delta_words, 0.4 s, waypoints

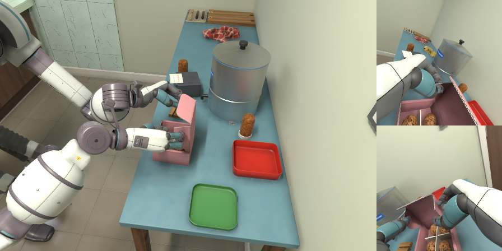R -34 598 610, 46 50 74, 86 -5 -50, 34, tips 21 32 153, 29 89 154, 6 83 154. L 5 594 752, 86 49 -13, -18 5 -98, 0, tips 22 -50 152, 28 -67 154, 6 -68 153. Base. Camera 759, 2 68 73, 100 -4 0

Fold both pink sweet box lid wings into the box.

R left 2 away 4 ccw 3 close 3t500500500i501492500m500499500 L left 1 down 1 near 9 ccw 3t504476490i501519492m501505498 B500500500
